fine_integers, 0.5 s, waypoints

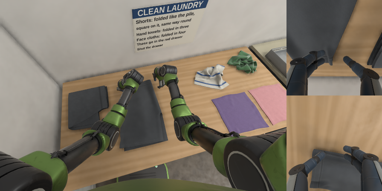R 677 -163 871, 7 1 -100, -90 -44 -7, 45, tips 0 -32 145, 12 31 147, -12 31 147. L 626 64 881, 27 -2 -96, 1 100 -2, 45, tips 0 32 145, 12 -31 147, -12 -31 147. Base. Head -5 60. Camera 101 -7 1705, 50 -4 -87, -9 -100 0
67745,-16307,87109,-26214,16432,-794,4549,0,-3176,14511,1151,3089,14653,-1152,3077,14668,62583,6442,88146,133,28671,-319,4537,0,3163,14535,1151,-3072,14657,-1151,-3096,14681,0,0,0,-860,10474

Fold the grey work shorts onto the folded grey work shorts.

69423,-13666,86524,-26199,16860,-470,4550,0,-3159,14526,1151,3049,14697,-1151,3100,14668,65354,5223,87405,9226,28740,651,4586,0,3188,14539,1152,-3085,14673,-1151,-3100,14695,-5,9,2,-842,10466
